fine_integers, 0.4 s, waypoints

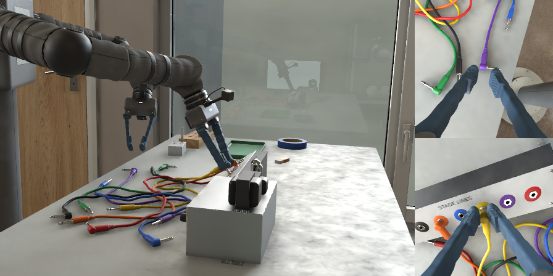R 667 -304 88, 43 -14 -89, -47 -88 -9, 12. L 432 -28 77, -9 -62 -78, -99 14 0, 19. Camera 477 -1558 388, 11 98 -18, 99 -11 2
66669,-30440,8806,29319,-7596,7179,1213,43206,-2805,7697,16807,-19384,5990,1938

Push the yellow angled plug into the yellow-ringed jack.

67136,-30600,8094,29312,-7583,7284,32,43231,-2799,7687,16803,-19382,5992,1938
